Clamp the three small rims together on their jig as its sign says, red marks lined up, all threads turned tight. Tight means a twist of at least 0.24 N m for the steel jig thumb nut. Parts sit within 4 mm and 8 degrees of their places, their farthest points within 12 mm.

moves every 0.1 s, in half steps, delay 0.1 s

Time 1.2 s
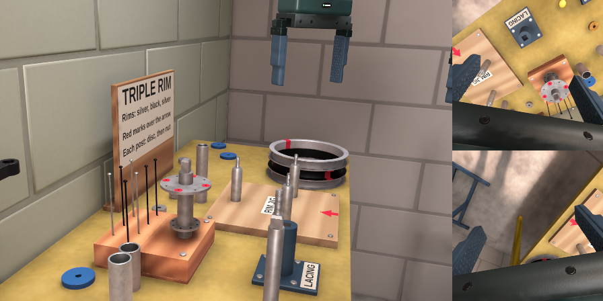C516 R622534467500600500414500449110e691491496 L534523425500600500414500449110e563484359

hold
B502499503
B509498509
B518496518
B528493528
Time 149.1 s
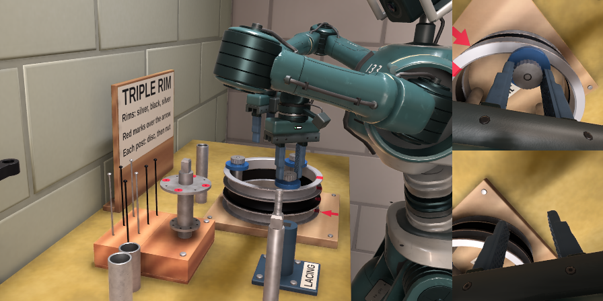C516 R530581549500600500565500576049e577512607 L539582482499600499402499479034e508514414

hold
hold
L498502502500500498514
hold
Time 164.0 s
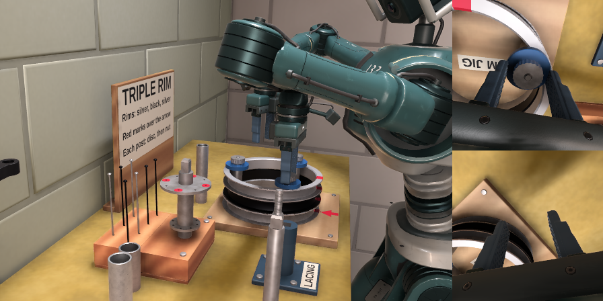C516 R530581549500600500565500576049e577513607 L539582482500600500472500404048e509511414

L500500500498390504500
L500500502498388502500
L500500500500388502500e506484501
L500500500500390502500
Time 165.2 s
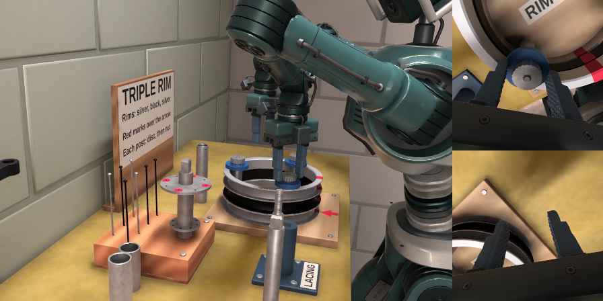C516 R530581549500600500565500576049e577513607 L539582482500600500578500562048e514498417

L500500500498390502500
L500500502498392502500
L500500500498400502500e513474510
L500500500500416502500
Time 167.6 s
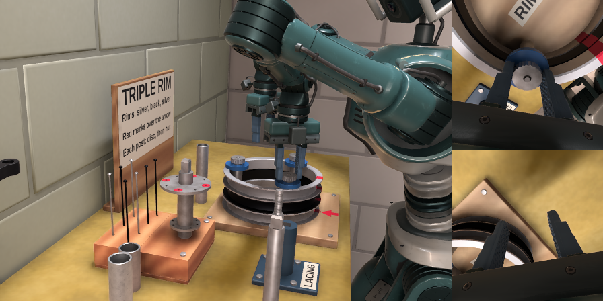C516 R530581549500600500565500576049e577512607 L539582482500600500599500511034e512502416

L500502500500542498500
L500502500500542498500
L500502500500540498500
L498502500502540498500
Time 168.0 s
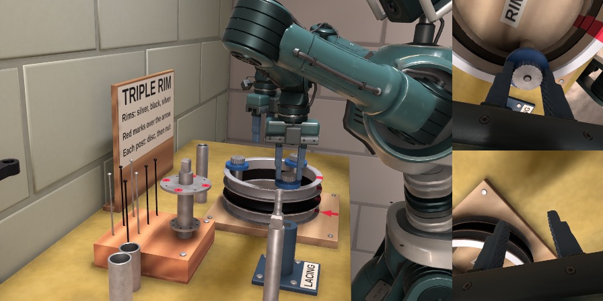C516 R530581549500600500565500576049e577512607 L539582483500600500599500484034e512504416

L498502500502538498500e500502496
L498500500500536500500
L498500500500538500500
L498500500500540498500
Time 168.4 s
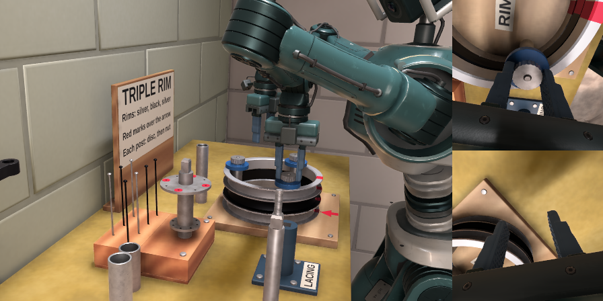C516 R530581549500600500565500576049e577513607 L539583482500600500593500463033e512504416

L498502500500542498500
L498502500500542498500
L498502502500540498500
L500502502500540498500
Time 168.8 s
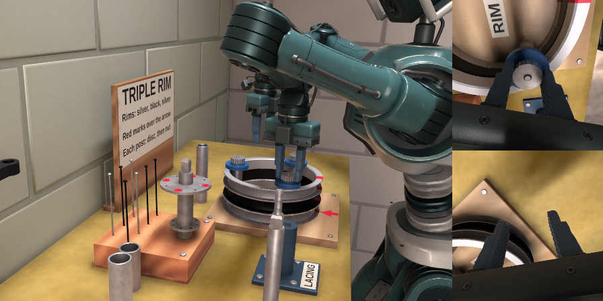C516 R530581549500600500565500576049e577512607 L539583482500600500577500436034e511506415

L498500502500538498500
L498500500500536498500
L498500500500542498500e500502500
L498502502500570498500
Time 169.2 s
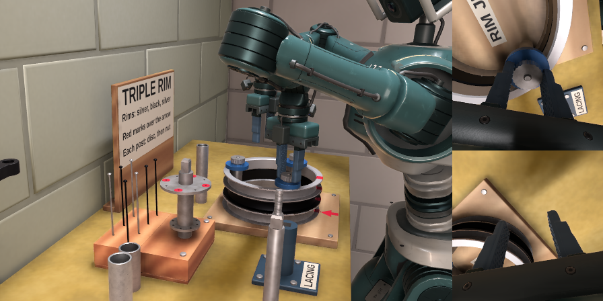C516 R530581549500600500565500576049e577512607 L539583482500600500558500419034e510508415

L500502502500594498500
L500502502500582498500
L498500502502554498500e500504498
L500500502500542498500
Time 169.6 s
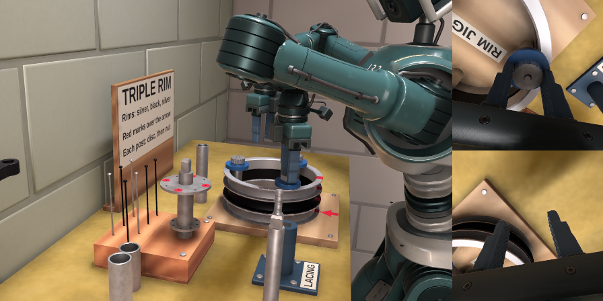C516 R530581549500600500565500576049e577512607 L539583482500600500514500401034e510510415

L500500502500542500500
L500500502500542500500
L500500502500546500500
L502500500500570498500
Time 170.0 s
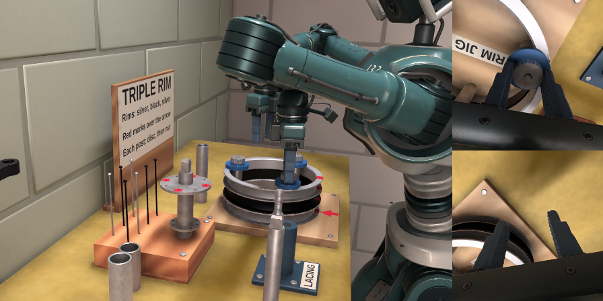C516 R530581549500600500565500576049e577513607 L539583482500600500486500401034e510511414

L502502500500592498500e496510500
L500502500500596498500
L500502500500588498500
L500502500500558498500
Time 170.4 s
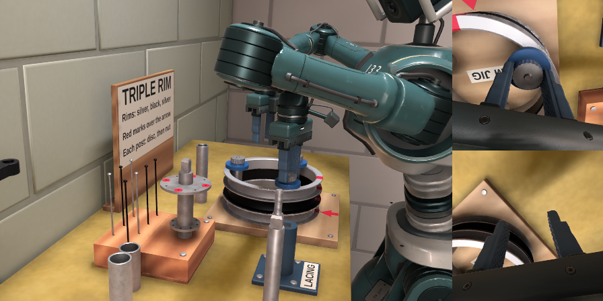C516 R530581549500600500565500576049e577513607 L539583482500600500427500431034e509514414

L500500500500530500500
L500500500500518500500e500498500
L500500500500516500500
L500500500500518500500
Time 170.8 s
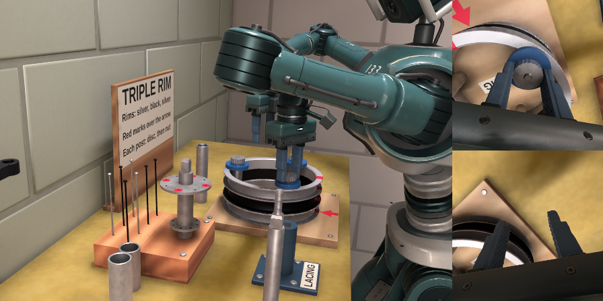C516 R530581549500600500565500576049e577513607 L539583483500600500420500440033e509514414

L500500498500518500500
L500500498500518500500
L500500498500516500500
L500500500500516500500
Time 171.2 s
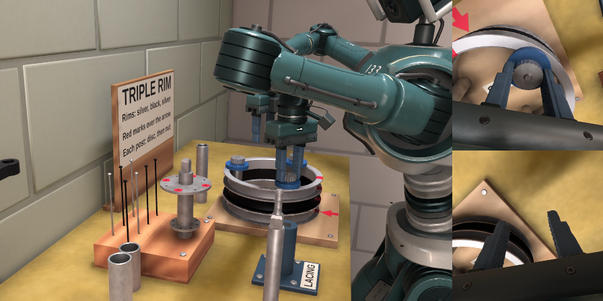C516 R530581549500600500565500576049e577513607 L539583482500600500414500448034e509514414

L500500500500516500500
L500500500500516500500
L500500500500514500500
L500500500500510500500
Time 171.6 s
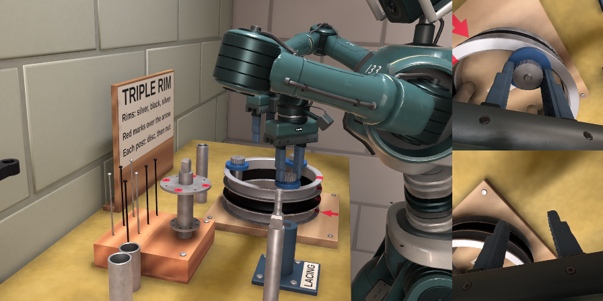C516 R530581549500600500565500576049e577513607 L539583482500600500410500456034e508515414

hold
hold
L500500500500502500515
hold
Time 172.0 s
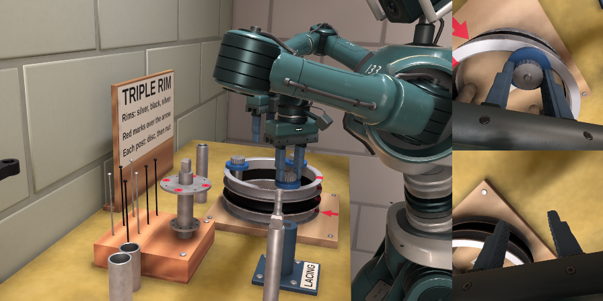C516 R530581549500600500565500576049e577513607 L539583482500600500409500458035e508515414

hold
hold
hold
hold
L498484500
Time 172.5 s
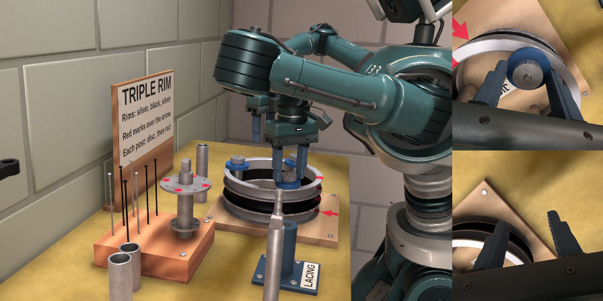C516 R530581549500600500565500576049e577513607 L539583482500600500409500458049e508515414

L496456500e509472489
L476438495500500498500e516468472
L447438489
L421450484
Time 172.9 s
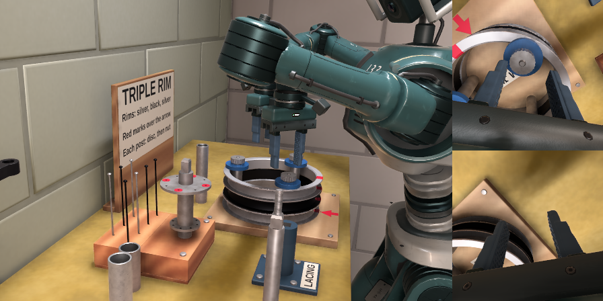C516 R530581549500600500565500576049e577513607 L533572481500600500409500458049e511510409

L406468480
L406480480500502500500
L418488482e507508475
L443492487500500500500e506502485
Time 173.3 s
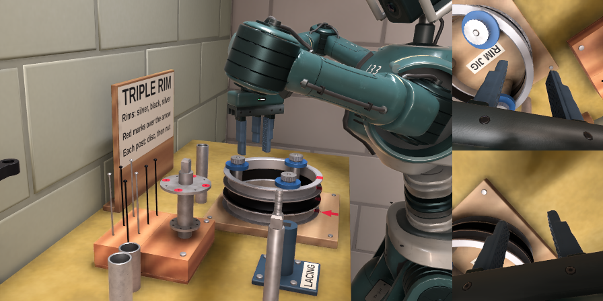C516 R530581549500600500565500576049e577513607 L516566478500600500409500459049e513512403

L475496493e503500492
L494500499e500500498
hold
hold
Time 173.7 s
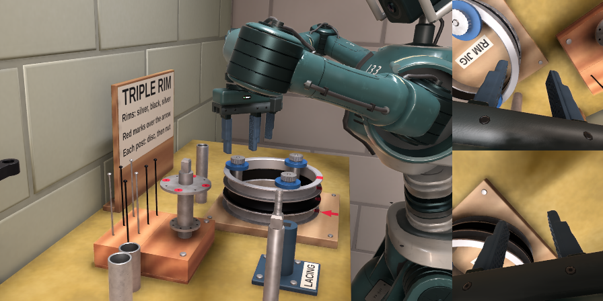C516 R530581549500600500565500576049e577513607 L511566477500600500409500459049e514512401

hold
hold
hold
hold
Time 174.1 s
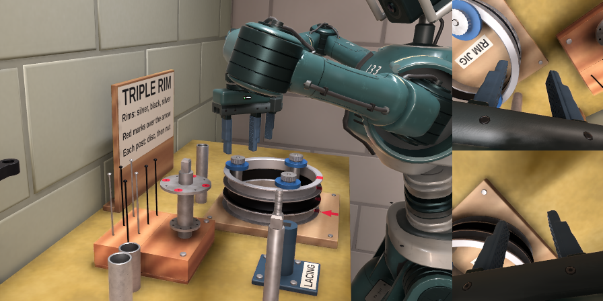C516 R530581549500600500565500576049e577513607 L511566477500600500409500459049e514512401

hold
hold
hold
hold
